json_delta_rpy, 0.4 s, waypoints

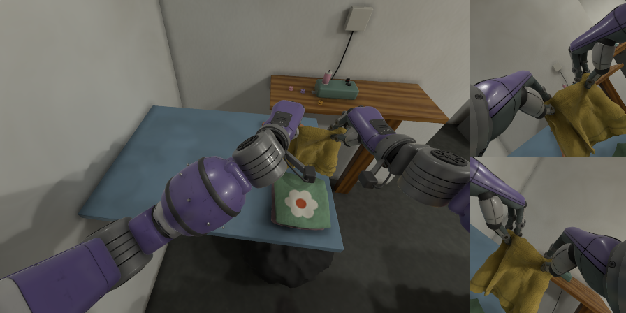R 569 -180 206, 59 23 -77, 74 21 64, 2, tips 16 37 125, 21 54 127, 1 54 127, -12 47 122. L 567 -77 208, 60 -22 -77, -74 20 -64, 3, tips 17 -39 125, 22 -56 127, 6 -56 127, -13 -47 122. Base. Head 8 48. Camera 152 11 544, 66 9 -74, 14 -99 0

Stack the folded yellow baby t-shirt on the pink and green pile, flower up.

{"right": {"position": {"x": -120.8, "y": -0.3, "z": -98.9}, "rotation": {"roll": 0.1, "pitch": -9.9, "yaw": 0.1}, "grip": 0.00, "thumb": {"thumb_x": 5.9, "thumb_y": 43.8, "thumb_z": -26.5}, "index": {"index_x": -3.1, "index_y": -31.0, "index_z": -16.5}, "middle": {"middle_x": 3.9, "middle_y": -16.1, "middle_z": -9.2}, "ring": {"ring_x": 0.1, "ring_y": -0.2, "ring_z": -0.1}}, "left": {"position": {"x": -119.9, "y": -0.3, "z": -98.4}, "rotation": {"roll": -0.2, "pitch": -9.5, "yaw": 0.0}, "grip": 0.00, "thumb": {"thumb_x": 4.5, "thumb_y": -45.1, "thumb_z": -27.8}, "index": {"index_x": -4.4, "index_y": 32.2, "index_z": -16.5}, "middle": {"middle_x": -0.8, "middle_y": 16.9, "middle_z": -9.1}, "ring": {"ring_x": 0.1, "ring_y": 0.4, "ring_z": -0.2}}}
